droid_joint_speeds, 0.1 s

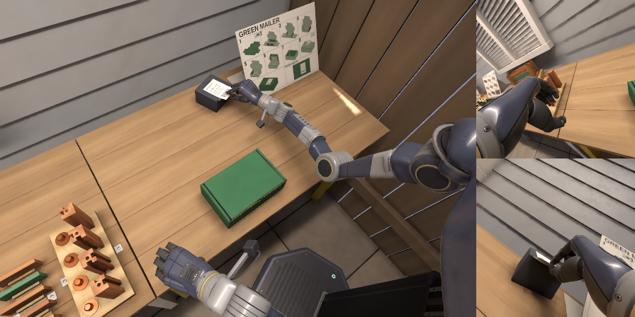R joints 16 39 26 37 100 -37 -121, 732 -397 86, 82 0 -57, 57 0 82, 0, tips 16 40 124, 18 53 126, 6 45 63, -10 43 56, -22 42 51. L joints 14 12 -4 128 11 -82 4, 480 223 214, 36 -13 -93, -93 -13 -34, 41, tips 15 -19 125, 21 -75 125, 4 -75 125, -13 -76 122, -28 -77 110. Torso joints 622. Base. Camera 341 283 896, 21 -46 -86, -85 -52 7

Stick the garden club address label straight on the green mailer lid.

[-0.01, -0.04, -0.13, 0.27, -0.19, 0.11, 0.37, 1.00, 0.000, 0.000, 0.000, 0.000, 0.000, 0.000, 0.000, 0.000, 0.000, 0.000, 0.000, 0.000, 0.000, 0.000, 0.000, 0.00, -0.01, 0.00, 0.01, 0.01, 0.00, 0.00, 0.57, 0.000, 0.000, 0.000, 0.000, 0.000, 0.000, 0.000, 0.000, 0.000, 0.000, 0.000, 0.000, 0.000, 0.000, 0.000, 0.000, 0.000, 0.000, 0.00]
